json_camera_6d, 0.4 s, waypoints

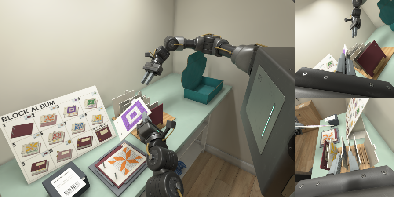R -16 -95 939, -49 85 -20, -74 -28 61, 22. L -10 70 657, -26 -56 79, 57 57 59, 3. Base. Camera 620, -5 -87 -50
{"right": {"position": [-0.016, -0.095, 0.939], "rotation": [-0.463, -0.448, -0.764, -0.740, -0.279, 0.612], "gripper": 0.022}, "left": {"position": [-0.010, 0.070, 0.657], "rotation": [0.778, -0.603, -0.177, 0.573, 0.566, 0.592], "gripper": 0.003}, "base": [0.000, 0.000, 0.000]}

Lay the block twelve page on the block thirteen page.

{"right": {"position": [-0.022, -0.060, 0.964], "rotation": [-0.548, -0.360, -0.755, -0.684, -0.327, 0.652], "gripper": 0.022}, "left": {"position": [-0.010, 0.122, 0.681], "rotation": [0.818, -0.546, 0.183, 0.338, 0.713, 0.614], "gripper": 0.000}, "base": [0.000, 0.000, 0.000]}
